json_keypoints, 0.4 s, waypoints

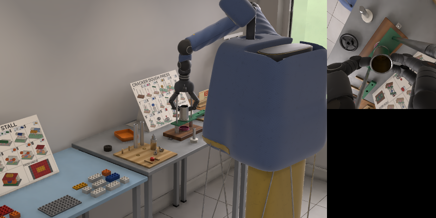R 651 -192 881, -1 0 -100, 73 68 0, 42, tips 0 -35 159, 15 30 160, -15 30 160. Base. Camera -1339 1729 1815, 71 -63 -32, -66 -75 0
{"arm": {"points": [651.3, -192.1, 1001.1, 627.9, -213.1, 881.1, 673.4, -170.4, 881.0], "thumb": [0.0, -34.7, 159.4], "index": [15.2, 30.4, 159.8], "middle": [-15.2, 30.2, 159.7]}, "base": [0.0, 0.0, 0.000]}

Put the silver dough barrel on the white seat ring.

{"arm": {"points": [651.5, -192.1, 1001.4, 628.4, -212.5, 881.5, 673.4, -171.3, 881.3], "thumb": [0.0, -34.7, 160.4], "index": [15.2, 31.4, 159.9], "middle": [-15.2, 31.2, 159.7]}, "base": [0.0, 0.2, 0.000]}
